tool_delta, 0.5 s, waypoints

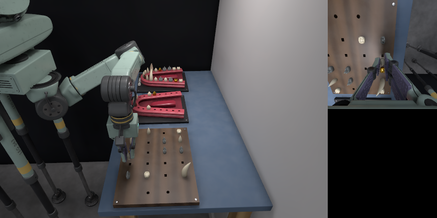R -123 530 475, 1 100 0, -100 1 -3, 11. Camera 584, -1 59 80, 100 1 0

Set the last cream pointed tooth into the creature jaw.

R425469451499500454489
